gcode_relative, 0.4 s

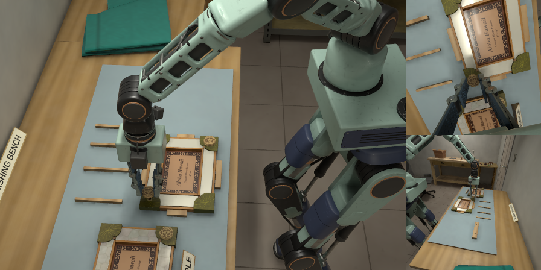R 522 168 76, 0 0 -100, -99 17 0, 27. Base. Camera 457 893 1037, -6 -67 -74, -100 10 -1

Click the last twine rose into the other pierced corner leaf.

G91 G1 X0.3 Y0.3 Z-7.7 A0.0 B0.5 C0.0 S18.7
